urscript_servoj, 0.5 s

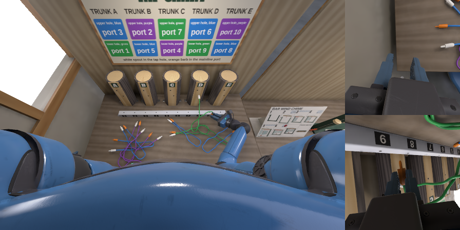R joints 38 0 86 60 -79 88, 502 -307 963, 66 56 -50, -67 74 -6, 15. L joints 87 -6 130 30 -106 -90, 206 548 1092, 50 22 -84, -19 -92 -35, 35. Torso joints 831. Base. Head 0 62. Camera 95 0 1738, 47 0 -88, 0 -100 0
servoj([0.6693, -0.0022, 1.5069, 1.0542, -1.3703, 1.5405]) # right
rq_move(215) # right
servoj([1.5218, -0.0971, 2.2686, 0.5319, -1.8482, -1.5777]) # left
rq_move(159) # left
set_torso([0.831])
set_base([0.000, 0.000, 0.0000])
set_head([0.0004, 1.0814])

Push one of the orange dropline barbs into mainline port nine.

servoj([0.6214, 0.0108, 1.4546, 1.0714, -1.3020, 1.5874]) # right
rq_move(254) # right
